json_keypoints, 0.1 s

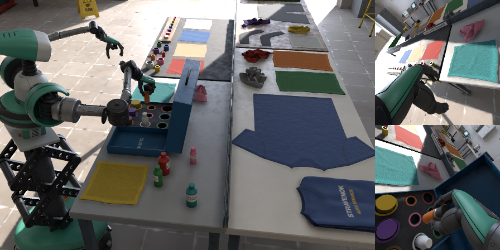R 580 -143 996, -1 0 -100, 100 0 -1, 22, tips 15 26 124, 24 63 126, 6 62 125, -10 43 56, -22 42 51. L 633 312 1040, 0 0 -100, -99 11 0, 66, tips 15 -6 125, 23 -88 126, 6 -87 126, -10 -40 66, -22 -39 59. Base. Camera -284 -1634 2002, 50 64 -58, 79 -61 0
{"right": {"points": [580.7, -143.1, 1116.3, 558.9, -143.4, 996.4, 600.8, -143.3, 996.1], "thumb": [14.8, 25.6, 124.3], "index": [24.1, 63.0, 125.7], "middle": [5.7, 62.1, 124.9], "ring": [-9.7, 42.6, 55.9], "little": [-22.0, 42.0, 50.8]}, "left": {"points": [633.1, 311.8, 1160.2, 589.9, 316.3, 1040.3, 675.8, 306.7, 1040.1], "thumb": [15.2, -5.8, 124.6], "index": [23.4, -87.6, 125.8], "middle": [6.2, -87.0, 125.7], "ring": [-9.7, -40.3, 65.8], "little": [-21.6, -39.2, 59.4]}, "base": [0.0, 0.0, 0.000]}

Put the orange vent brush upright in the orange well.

{"right": {"points": [612.4, -110.3, 1114.7, 598.9, -110.1, 994.7, 626.3, -110.1, 994.8], "thumb": [16.9, 41.5, 120.3], "index": [22.5, 53.4, 122.8], "middle": [5.6, 56.5, 122.9], "ring": [-9.8, 42.6, 55.8], "little": [-21.7, 41.9, 51.0]}, "left": {"points": [633.0, 312.0, 1160.2, 589.7, 316.4, 1040.3, 675.7, 306.8, 1040.1], "thumb": [14.7, -5.8, 124.6], "index": [23.4, -87.8, 125.8], "middle": [6.1, -87.2, 125.8], "ring": [-9.7, -40.2, 65.9], "little": [-21.4, -39.4, 59.1]}, "base": [-0.1, -0.1, 0.000]}
